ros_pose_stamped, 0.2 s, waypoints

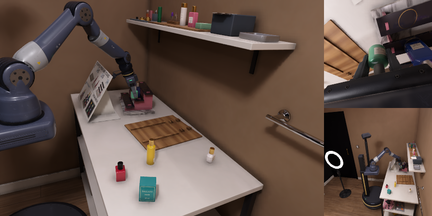R 652 137 144, 28 -11 -95, 33 94 -1, 41. Base. Camera 25 -961 605, 56 73 -40, 81 -58 7
pose: {position: {x: 0.6522, y: 0.1368, z: 0.1439}, orientation: {x: 0.164, y: 0.975, z: -0.030, w: 0.150}}
gripper: {position: 0.0407}
base: {forward: 0.0000, left: 0.0000, turn_left: 0.000}

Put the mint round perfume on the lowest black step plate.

pose: {position: {x: 0.6621, y: 0.2530, z: 0.1339}, orientation: {x: -0.014, y: 0.988, z: 0.000, w: 0.152}}
gripper: {position: 0.0312}
base: {forward: 0.0000, left: -0.0001, turn_left: 0.000}
